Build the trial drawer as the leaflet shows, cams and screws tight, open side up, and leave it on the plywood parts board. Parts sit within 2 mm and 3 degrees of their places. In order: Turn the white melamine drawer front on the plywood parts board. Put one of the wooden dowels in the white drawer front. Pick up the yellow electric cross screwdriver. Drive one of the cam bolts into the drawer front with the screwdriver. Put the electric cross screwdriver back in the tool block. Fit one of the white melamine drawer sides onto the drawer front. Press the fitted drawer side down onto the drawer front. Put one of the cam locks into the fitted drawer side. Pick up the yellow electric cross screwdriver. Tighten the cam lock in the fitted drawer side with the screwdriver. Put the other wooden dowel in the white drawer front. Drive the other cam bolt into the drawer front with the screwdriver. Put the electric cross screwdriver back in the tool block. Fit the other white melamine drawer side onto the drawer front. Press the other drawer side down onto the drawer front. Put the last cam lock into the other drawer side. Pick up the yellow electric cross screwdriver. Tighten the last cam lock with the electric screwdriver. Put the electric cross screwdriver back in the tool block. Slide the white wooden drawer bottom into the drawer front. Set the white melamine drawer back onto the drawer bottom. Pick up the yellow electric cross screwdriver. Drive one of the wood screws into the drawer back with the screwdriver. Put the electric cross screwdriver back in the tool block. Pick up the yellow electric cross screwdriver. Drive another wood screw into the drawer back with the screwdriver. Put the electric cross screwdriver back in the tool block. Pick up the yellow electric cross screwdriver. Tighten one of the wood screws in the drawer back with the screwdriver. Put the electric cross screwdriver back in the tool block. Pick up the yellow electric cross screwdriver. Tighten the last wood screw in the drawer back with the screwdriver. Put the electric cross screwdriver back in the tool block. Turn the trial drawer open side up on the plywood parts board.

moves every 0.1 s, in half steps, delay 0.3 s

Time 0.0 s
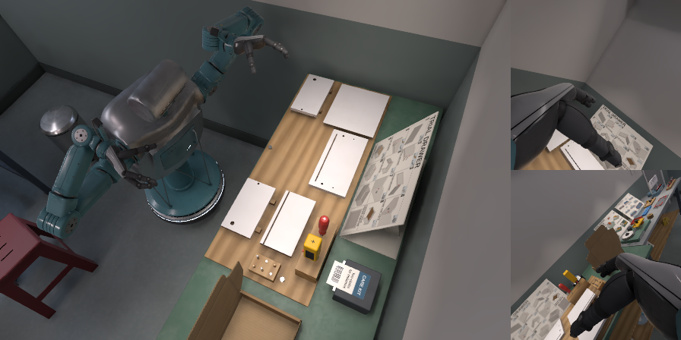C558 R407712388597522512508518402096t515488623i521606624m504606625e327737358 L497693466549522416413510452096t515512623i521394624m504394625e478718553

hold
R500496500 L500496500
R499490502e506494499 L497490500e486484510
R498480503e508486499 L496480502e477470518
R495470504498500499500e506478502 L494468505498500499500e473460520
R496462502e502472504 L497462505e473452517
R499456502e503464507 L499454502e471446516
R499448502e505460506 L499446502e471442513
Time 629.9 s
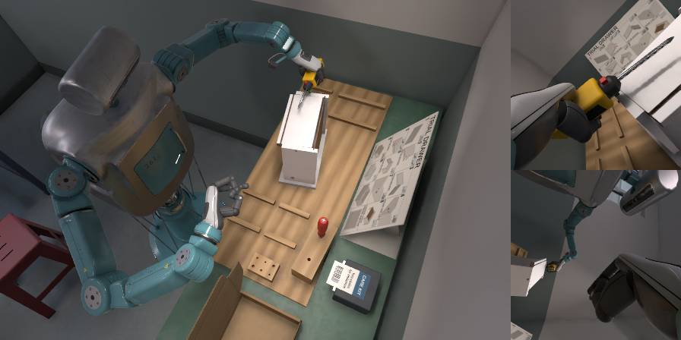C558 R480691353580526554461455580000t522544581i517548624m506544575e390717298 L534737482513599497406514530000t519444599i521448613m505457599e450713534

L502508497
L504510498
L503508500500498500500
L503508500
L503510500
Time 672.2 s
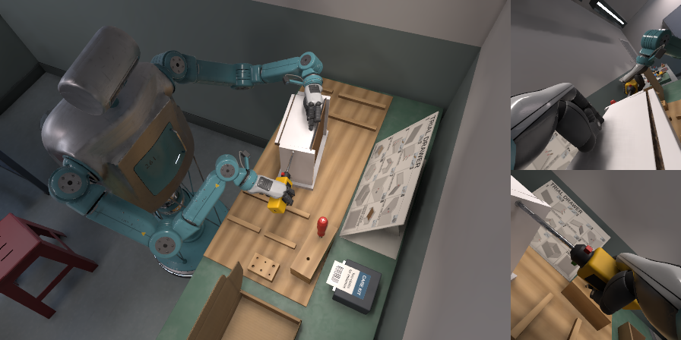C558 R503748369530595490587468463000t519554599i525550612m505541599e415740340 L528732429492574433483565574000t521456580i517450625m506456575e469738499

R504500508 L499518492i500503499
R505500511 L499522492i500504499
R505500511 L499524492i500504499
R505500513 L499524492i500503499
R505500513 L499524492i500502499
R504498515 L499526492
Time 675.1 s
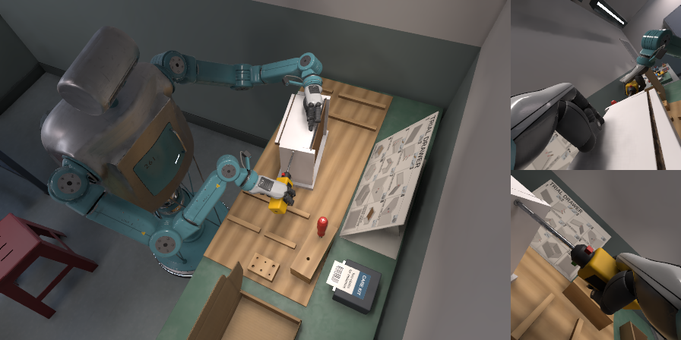C558 R504749370530595491587469462000t519554599i524549612m505541599e415740341 L528732428493574433483565574000t521456580i517453624m506456575e468739499

hold
Li499499500
hold
hold
Li499498501
Li499497501
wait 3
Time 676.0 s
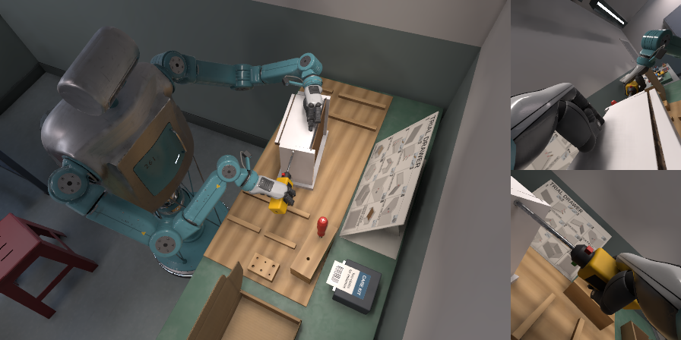C558 R504749370530595492587469462000t519554599i524549612m505541599e415740341 L528732428493574433483565574000t521456580i517453624m506456575e468739499

hold
L499526492
R506496519
L499526492
L497528490
R505498521
hold
Li500501500
L499526492
R504496518
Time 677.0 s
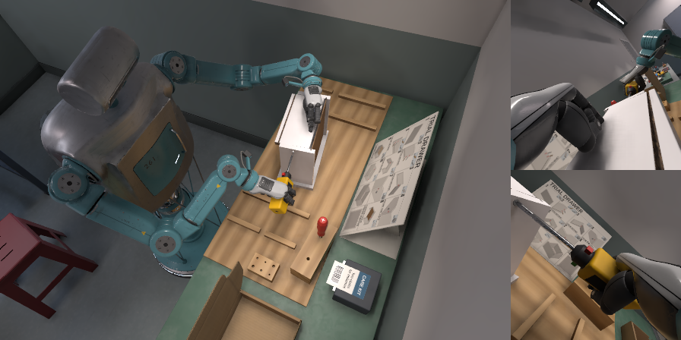C558 R504749370530595492587469462000t519554599i524549611m505541599e415740342 L528732428493574433483565574000t521456580i517451625m506456575e468739499

Li500501500
Li500501500
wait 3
R508496516491498489500
R511494515487498476500
R512492514486500468500
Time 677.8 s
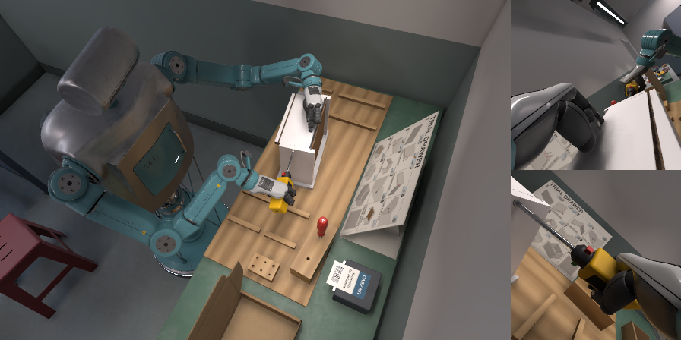C558 R504749370530595492587469462000t519554599i524549611m505541599e415740342 L528732428493574433483565574000t521456580i517452625m506456575e468739499

R514492515484500464500
R515492513482498463500e485512494
R512490514484498464500e487510493
R508492516489500477500
hold
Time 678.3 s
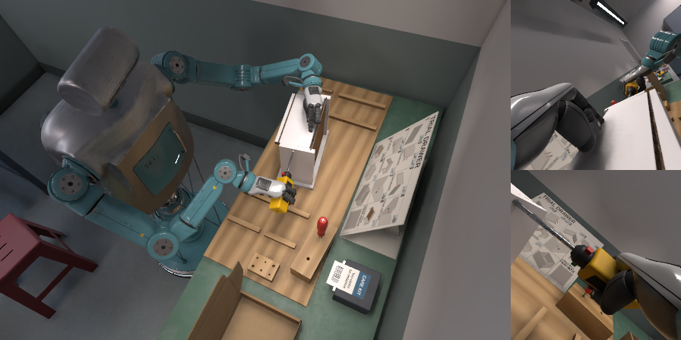C558 R506748369548587486579450464000t518554599i524549611m505541599e412744340 L528732428493574433483565574000t521456580i517452625m506456575e468739499

hold
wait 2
R501496516 L498526496
R500496514 L500522497
R498496513497502498500 L500520500
R497496510 L500518500
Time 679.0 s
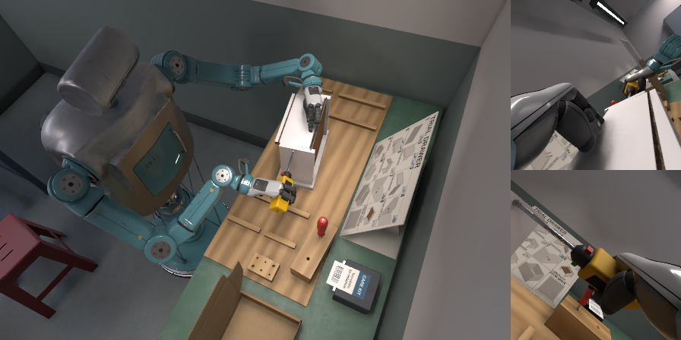C558 R508747369561577481570436467000t518554599i524549611m505541599e409745338 L528732428493574433483565574000t521456580i517452625m506456575e468739499

R499496509 L500516500i500502499
R500496507 L500514500
hold
L500514500i500501500
hold
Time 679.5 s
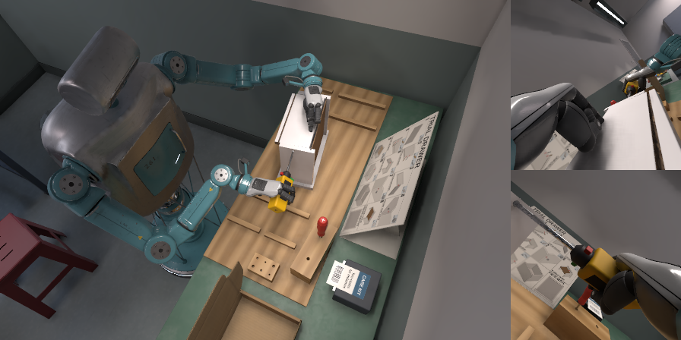C558 R507746369562576480569436467000t518554599i524549611m505541599e409746338 L528732428492574433483565574000t521456580i517451625m506456575e468739499

hold
Li500503499
hold
Li501504498
hold
Li501505498
L500514500
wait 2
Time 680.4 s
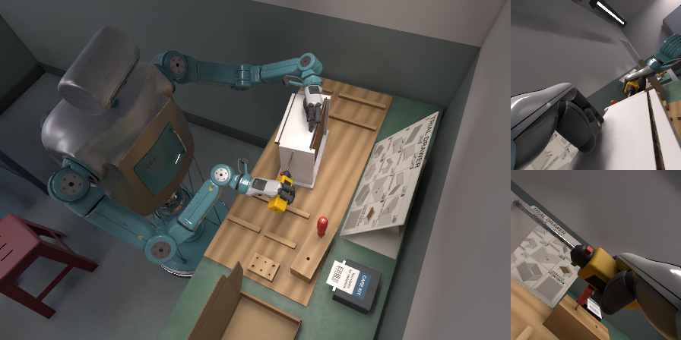C558 R507746369561576480569436467000t518554599i524549611m505541599e409745338 L528732428492574433483565574000t521456580i517450625m506456575e468739499

R499498504 L500512500i501506498
R498496503 L500510503i501507497
R497496500 L502506504
L502502504
L500498500i501508497
L500492500i501508497
L507474522500496507500i501506498
L513460546498492513500
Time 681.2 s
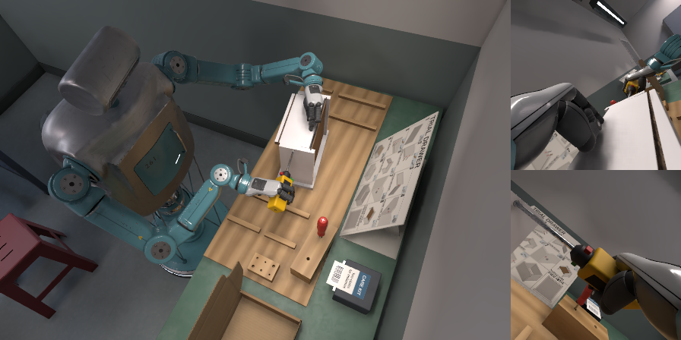C558 R507746369562576479569435467000t519554599i524549611m505541599e409746338 L528732429492574434483565574000t521456580i517451624m506456575e469738499

L512468553495488521500i500498501
L507486545493486527500i499497502
L507496539493484530500
L507496539492482531500i499496501
L505496538492482531500
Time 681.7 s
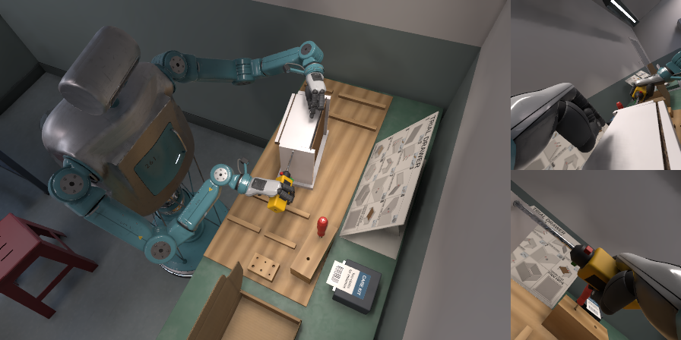C558 R507746369562576479569435467000t519554599i524549611m505541599e409746338 L530726437488572431470563571000t521456580i518457622m506456575e469735502

L505498538494482533500i500498501
L505498538494482533500
L507498539493482530500
L505496541493482530500i499498501
L504496540492482531500
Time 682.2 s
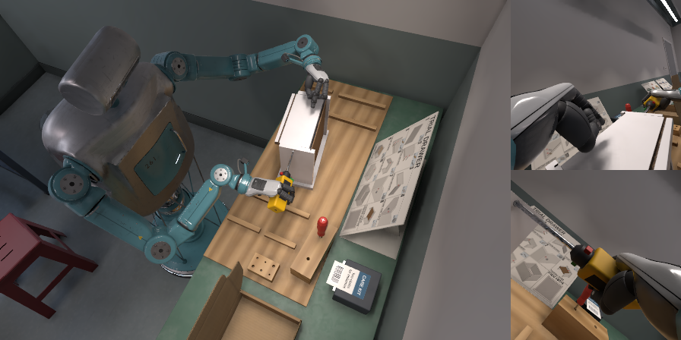C558 R507746369562576479569435467000t519554599i524549611m505541599e408746338 L532724447480562424442554560000t521456580i518454624m506456575e465735509

L505498538492482531500
L505498538494484533500
L505500538494484533500
L503502537493482530500
L501506533493482530500
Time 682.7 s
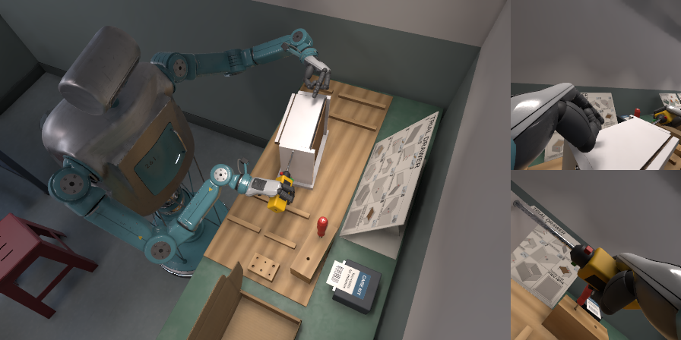C558 R507746369562576479569435467000t519554599i524549611m505541599e408746338 L533723457477550417419538546000t521456580i517452625m506456575e460734515

L499510529494482533500
L499514529494482533500
L499514529493482530500
L499512529493482530500
L497512528492482531500
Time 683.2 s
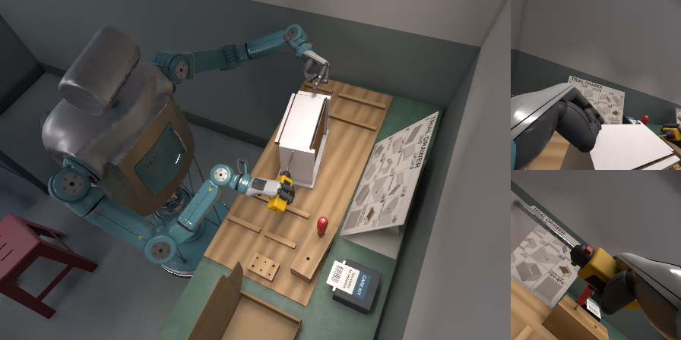C558 R507746369562576480569435467000t519554599i524549611m505541599e408746338 L534724466478538410405514529000t521456580i517452625m506456575e455732521

L497512528492482531500e477486523
L498512530494484533500e479484522
L498512530494484533500e482488519
L499516526492482531500e481492516
L499524519493482530500e482494512
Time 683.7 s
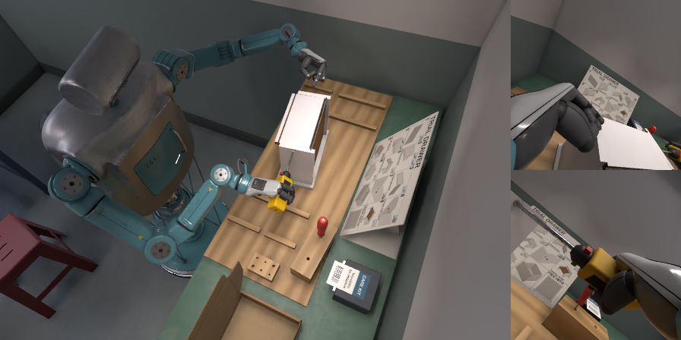C558 R507746369562576479569435467000t519554599i524549611m505541599e408745338 L534727473484526405402487513000t521456580i517452625m506456575e448731526

L499538512493484530500
L499544502496484527500
L499542492497488522500
L496532482498492513500
L492522477
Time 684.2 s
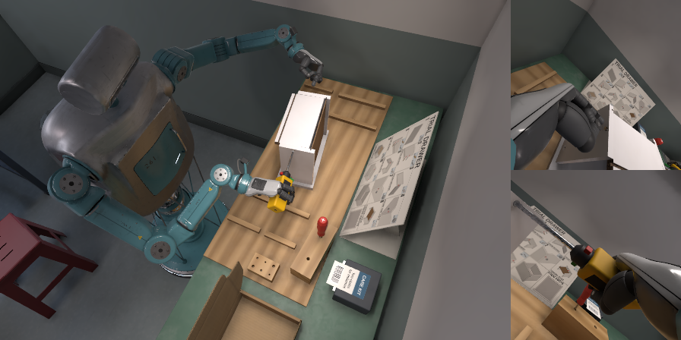C558 R507746369562576479569435467000t519554599i524549611m505541599e408745338 L534734478493517402408460500000t521456580i517452625m506456575e443729530

L493510483
hold
hold
L499500502
hold
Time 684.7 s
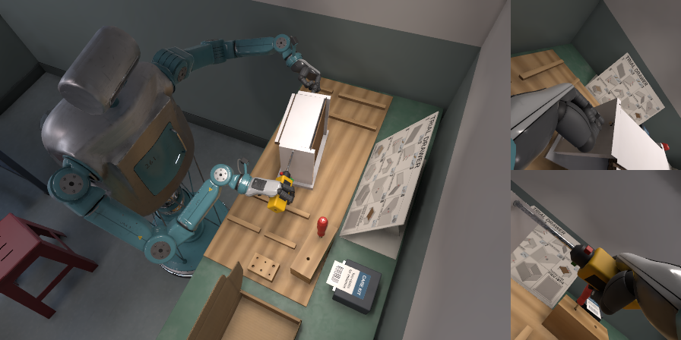C558 R507746369562576479569435467000t519554599i524549611m505541599e408745338 L533740474497515401412452496000t521456580i517452625m506456575e441731530

hold
L498500496
L497500490
L497500488
L497498490
L497498493
R500498503 L497500493i500501500
R501498506 L497500490
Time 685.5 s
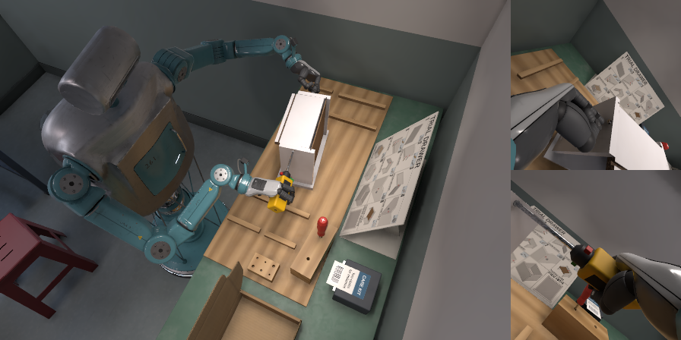C558 R507746369562576479569435467000t519554599i524549611m505541599e408745338 L533740472496515401412452496000t521456580i517452625m506456575e441731530

R501498508 L497500488
R502498511 L496500485
R503500512 L494500481
R502498514 L492500480
R503498517 L492502477
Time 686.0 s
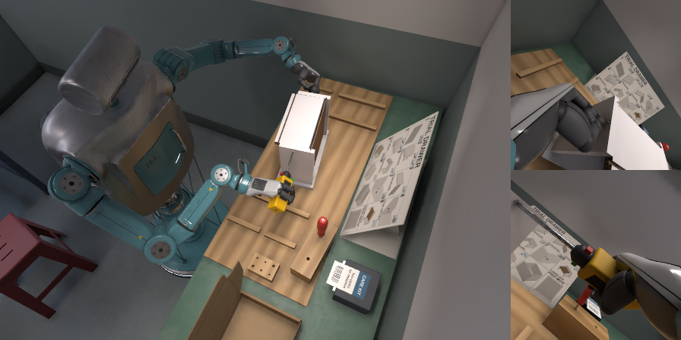C558 R507746369561576480569436467000t519554599i524549611m505541599e408745338 L533740471497515401412453495000t521456580i517453624m506456575e440731530

L491502479499504502500i500499500
hold
hold
Li500498501
hold
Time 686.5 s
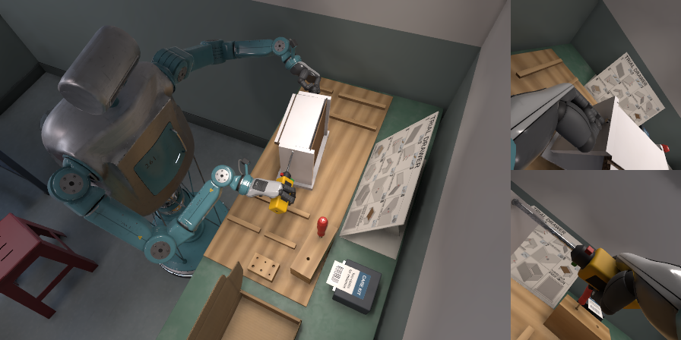C558 R508747368562577481569436467000t518554599i524549611m505541599e408745338 L533740471498515401412453494000t521456580i517452625m506456575e440731530

R502496518 L491502479
R503496520 L490502476i500501500
R504496522 L491502474
R503496524 L490504473
R503496524 L490504473
Li500503499
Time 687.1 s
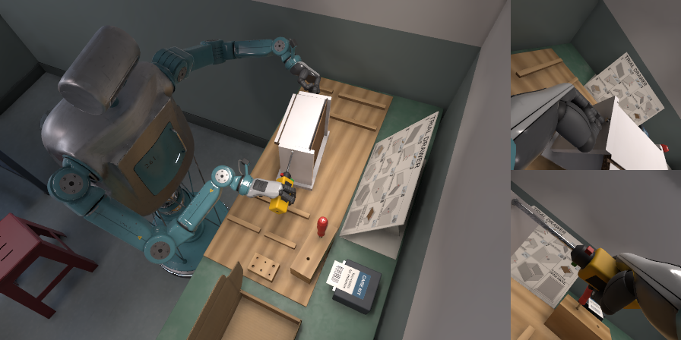C558 R508747368561577482569436467000t518554599i524549611m505541599e408745338 L533739471499515401412452494000t521456580i517450625m506456575e440731530

hold
L489504475i500504499
R499494522 L490504480
R496492517 L491502489
R495492511 L493502495
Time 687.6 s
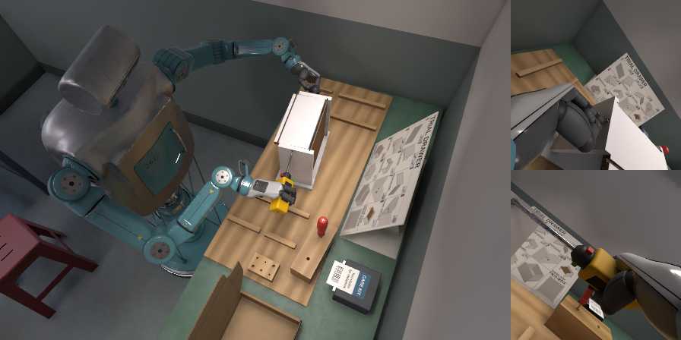C558 R508747368562577482569436467000t518554599i524549611m505541599e408746338 L533739470499515401412453494000t521456580i517450625m506456575e440731530

R494492505 L496502502
R495492504 L497500505
Li500502499
L500500503
hold
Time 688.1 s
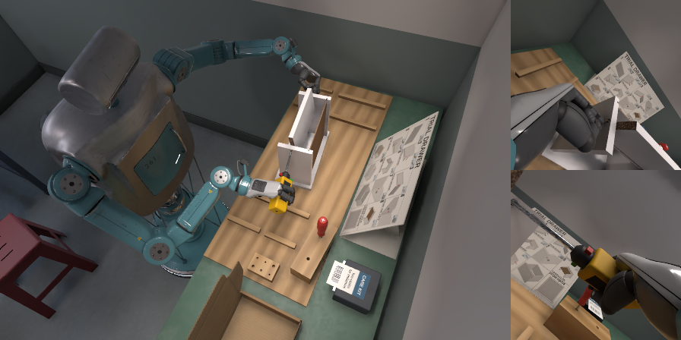C558 R507746368562576482569435468000t518554599i524549611m505541599e408746337 L533740471497515401412452496000t521456580i517453624m506456575e441731530

hold
hold
R499498502 Li500498501
R498498496
R497498493
R495498489 Li499498501
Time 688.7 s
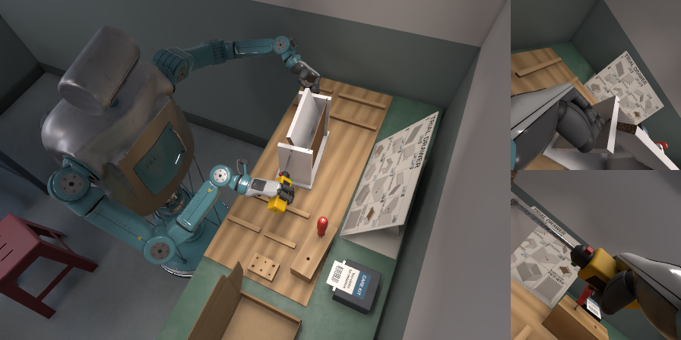C558 R507746368562576480569435468000t518554599i524549611m505541599e408746338 L532740471496515401412452496000t521456580i518456623m506456575e441731530

R493498485
R493498483503500500500
hold
hold
hold
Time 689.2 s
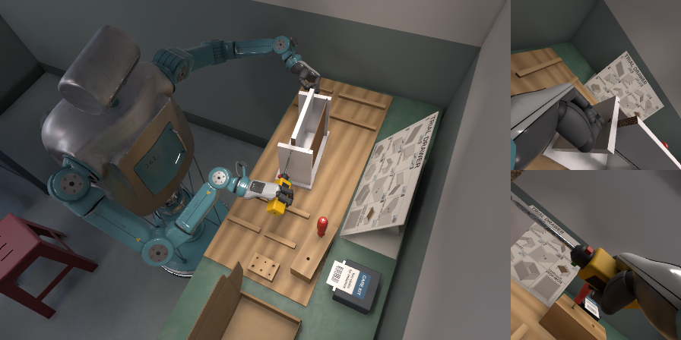C558 R506746366562576480569435468000t518554599i524549611m505541599e407746336 L532740471496515401412452496000t521456580i517453624m506456575e441731530

hold
hold
hold
hold
hold
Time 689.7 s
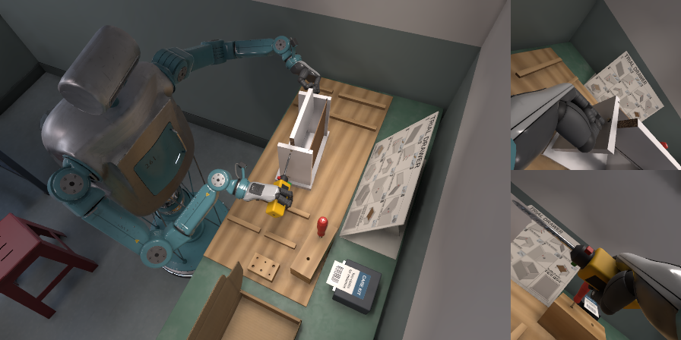C558 R506746365562576481569435467000t518554599i524549611m505541599e406746335 L532740471496515401412452496000t521456580i517454624m506456575e441731530

hold
hold
hold
hold
hold
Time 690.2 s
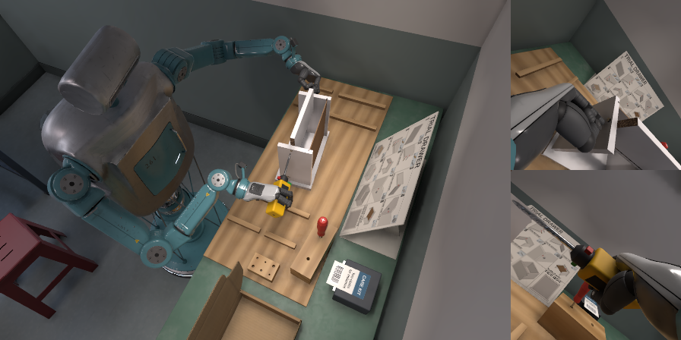C558 R506746365562576481569435467000t518554599i524549611m505541599e406746335 L532740471496515401412452496000t521456580i517454624m506456575e441731530

hold
hold
hold
hold
hold
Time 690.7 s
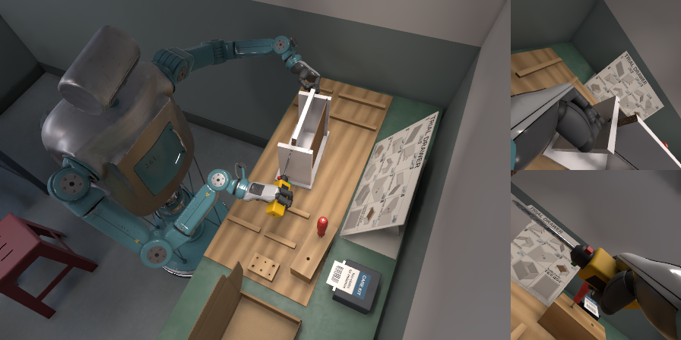C558 R506746365562576481569435467000t518554599i524549611m505541599e406746335 L532740471496515401412452496000t521456580i517454624m506456575e441731530

hold
hold
hold
hold
hold
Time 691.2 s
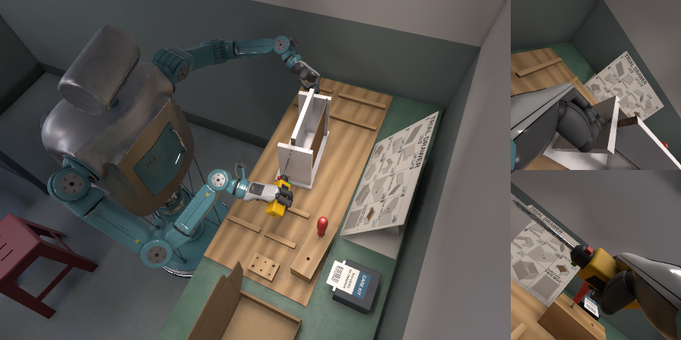C558 R506746365562576481569435467000t518554599i524549611m505541599e406746335 L532740471496515401412452496000t521456580i517454624m506456575e441731530

hold
hold
hold
R498476499501502508500e518484496
R498454499503504517500
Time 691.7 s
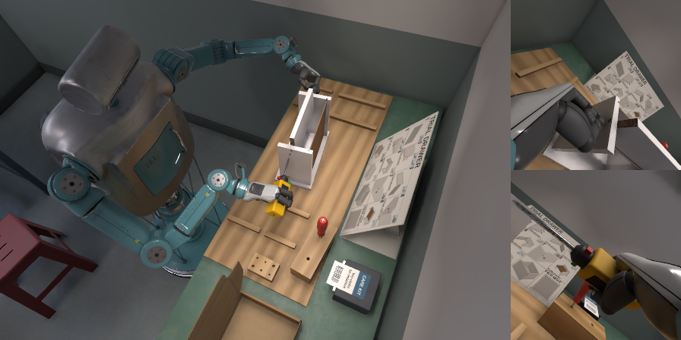C558 R506746365562576481569435467000t518554599i524549611m505541599e406746335 L532740471496515401412452496000t521456580i517454624m506456575e441731530

R499456502506506526500
R499472504508508533500
R501480506509508536500
R501482506509508536500
R500482507509508536500e543448519
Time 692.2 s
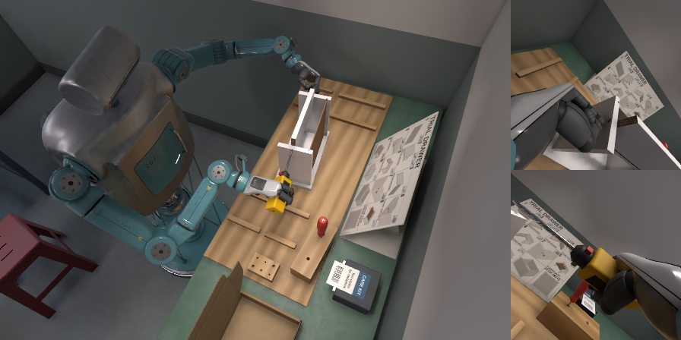C558 R505739365550584481576446463000t518554599i524549611m505541599e411742336 L532740471496515401412452496000t521456580i517454624m506456575e441731530

R500482510508508533500e543438511
R506482519508508530500e542436517
R511486533507506525500e537438527
R517490552502504514500e533444533
R521494567e529448538
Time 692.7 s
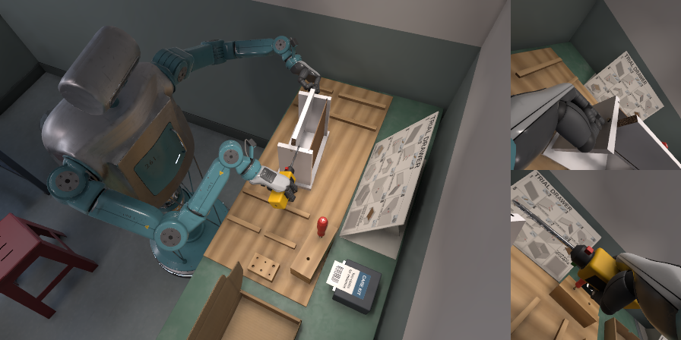C558 R504736367520597485585475454000t518554599i524549611m505541599e423730342 L532740471496515401412452496000t521456580i517454624m506456575e441731530

R525498575e527448541
R527498573e522448545
R523498563e516454546
R520498554e510462544
R514506535e506478529
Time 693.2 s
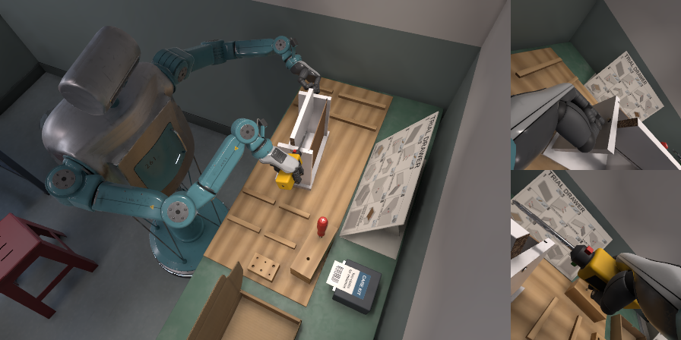C558 R509735383511598486586484452000t518554599i524549611m505541599e432715352 L532740471496515401412452496000t521456580i517454624m506456575e441732530

R510512517e502490514
R507510505e500498503
hold
hold
hold
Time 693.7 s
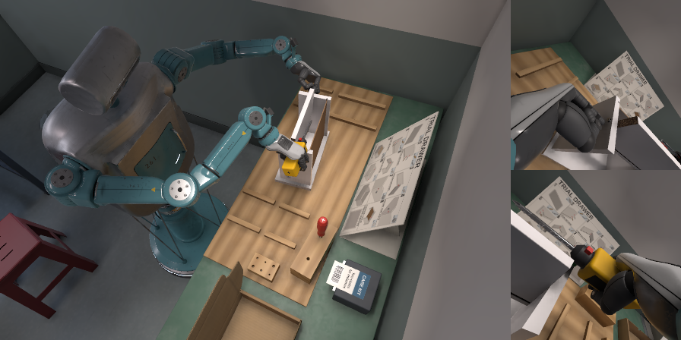C558 R514737393511598486586484452000t518554599i524549611m505541599e434706361 L532740471496515401412452496000t521456580i517454624m506456575e441731530

hold
hold
hold
R502502501
R503506500e500494497
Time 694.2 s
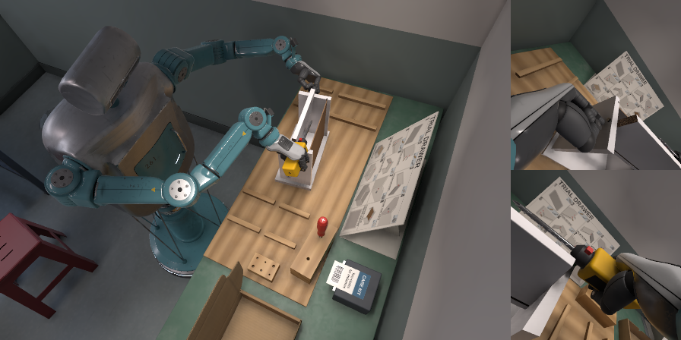C558 R514737393511598486586484452000t518554599i524549611m505541599e435706361 L532740471496515401412452496000t521456580i517454624m506456575e441731530

R504508498e501492496
R502508497e501492496
R501510498e501494496
R504508498e500494497
R503506500e501492498
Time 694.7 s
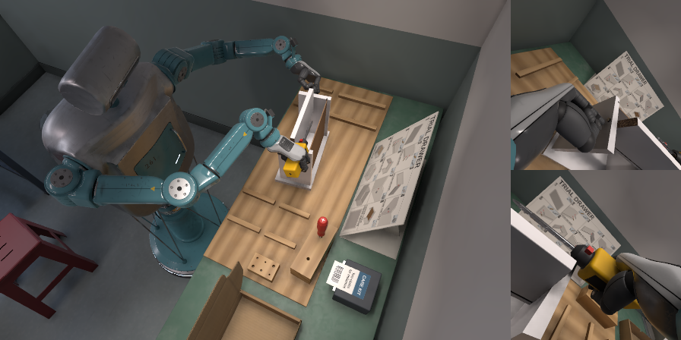C558 R514738393511598487586483452000t518554599i524549611m505541599e435705361 L532740472496515401412452496000t521456580i517454624m506456575e441731530

R502504501e500492497
Re500496497
R500502500
hold
hold
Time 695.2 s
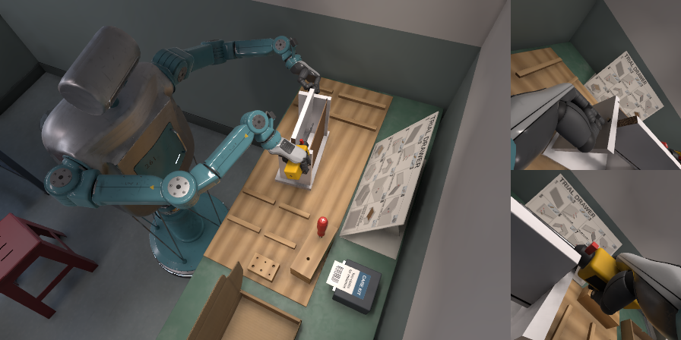C558 R515740393512598487586483452000t518554599i524549611m505541599e435704360 L532740471496515401412452496000t521456580i517454624m506456575e441731530

R496492502
R491480499e501482491
R482470480e500470463
R474468454500500500500e496460433
R470480432e488458413
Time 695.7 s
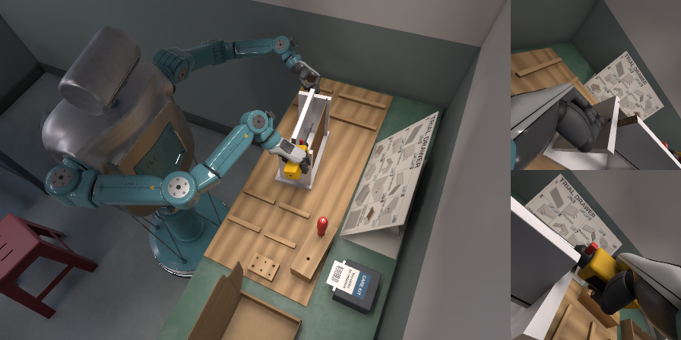C558 R514740393511599487586484452000t518554599i524549611m505541599e435704360 L532740471496515401412452496000t521456580i517454624m506456575e441732530

R469492419e482472408
R467498415e473490410
R468500418500500500500e469502416
R465518436498498489500e464518420
R463540456498496479500e463542432
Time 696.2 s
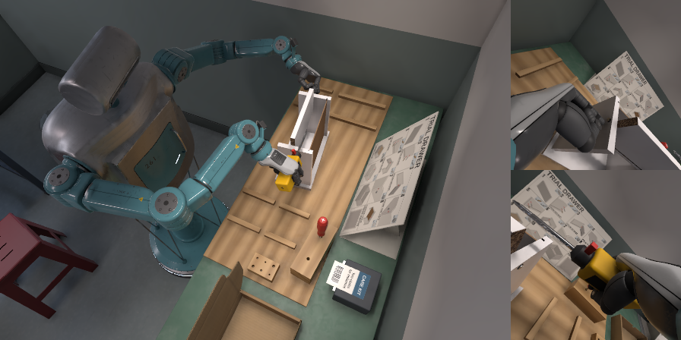C558 R508735378512598487586483452000t518554599i524549611m505541599e433695343 L532740471496515401412452496000t521456580i517454624m506456575e441731530

R466548478497496476500e467550450
R475544494498496479500
R488536506498498486500
R497526510
R500514510500500500500
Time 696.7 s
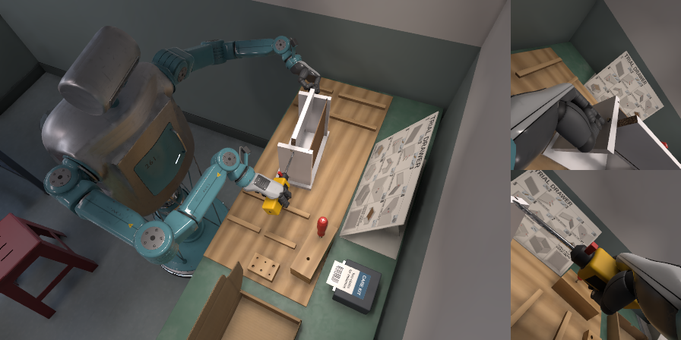C558 R499743365527595486584470455000t518554599i524549611m505541599e424702323 L532740471496515401412452496000t521456580i517454624m506456575e441731530

hold
R500498500
hold
hold
R500498500
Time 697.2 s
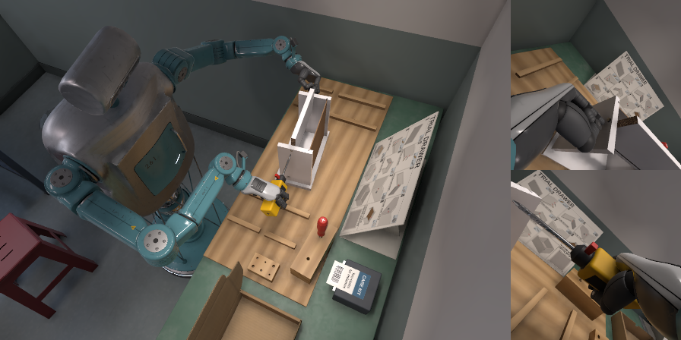C558 R499748367531594485583466455000t518554599i524549611m505541599e423707323 L532740471496515401412452496000t521456580i517454624m506456575e441731530

hold
hold
hold
R497498508501498498500 L506500499
R498496513503498500500 L510500500
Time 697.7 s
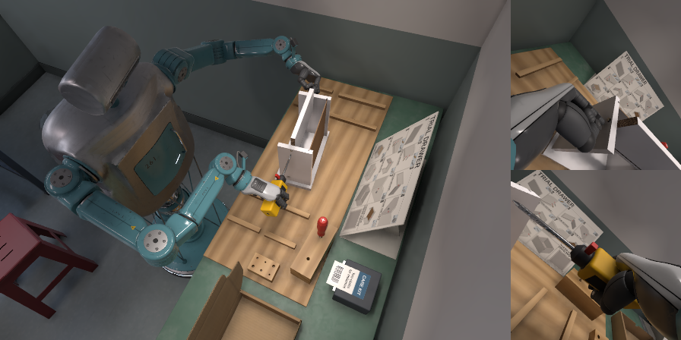C558 R499748367530594485583466455000t518554599i524549611m505541599e423707323 L532740471496515401412452496000t521456580i517454624m506456575e441731530

R501498513 L508500499
R503498510
R504500505 L500500497
R503498502
R502498501
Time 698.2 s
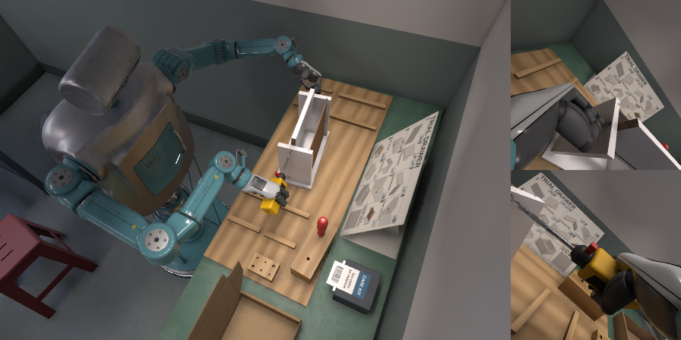C558 R499748369531594486583466456000t518554599i524549611m505541599e423708324 L534740471496515401412452496000t521456580i517454624m506456575e442731529

hold
hold
hold
R500498503
hold
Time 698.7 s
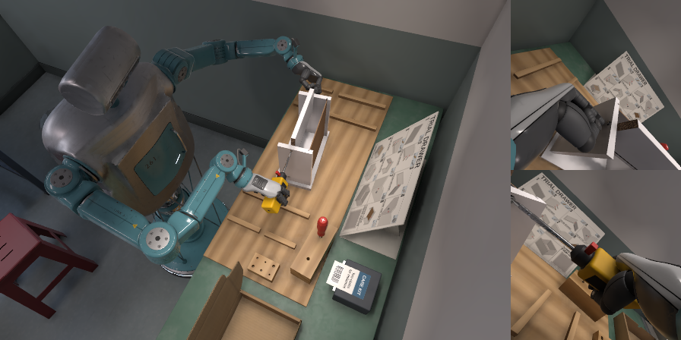C558 R499748369531594486583466456000t518554599i524549611m505541599e424708325 L534740471496515401412452496000t521456580i517454624m506456575e442731529

R502500501
hold
R500498503
hold
R500498503
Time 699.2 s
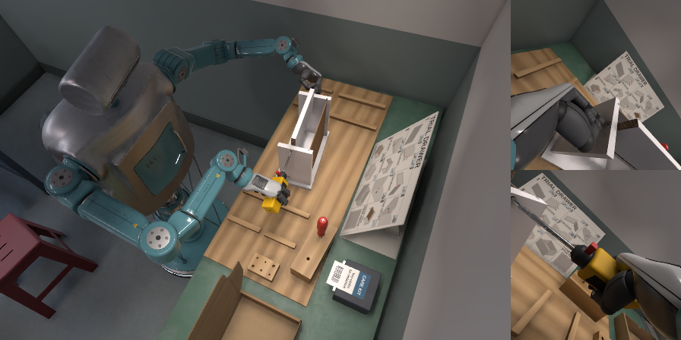C558 R500748370531594486583466456000t518554599i524549611m505541599e424708325 L534740471496515401412452496000t521456580i517454624m506456575e442731529

R500498503
hold
hold
hold
hold
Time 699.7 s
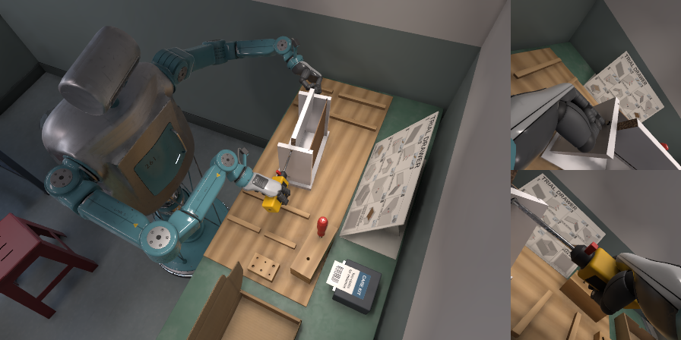C558 R500748370531594487583466456000t518554599i524549611m505541599e424708326 L534740471496515401412452496000t521456580i517454624m506456575e442731529

R500500503 L498500496
R502500504 L497500493
R503500507 L499500492
L497500490i500498501
R501498508
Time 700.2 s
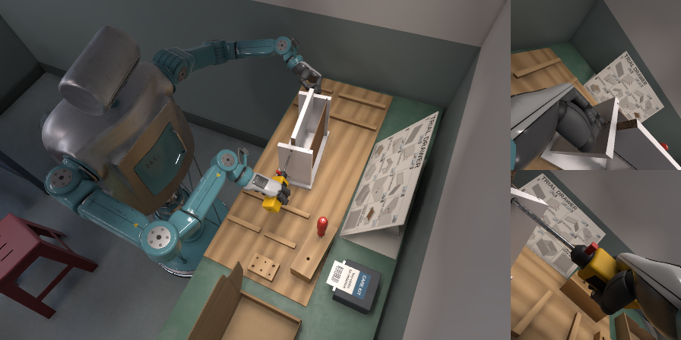C558 R500748370531594487583466456000t518554599i524549611m505541599e424708326 L534740471496515401412452496000t521456580i517454624m506456575e442731529

R501498508
Li500498501
hold
R499496504 L499500494i499498501
R499496502 L500500500
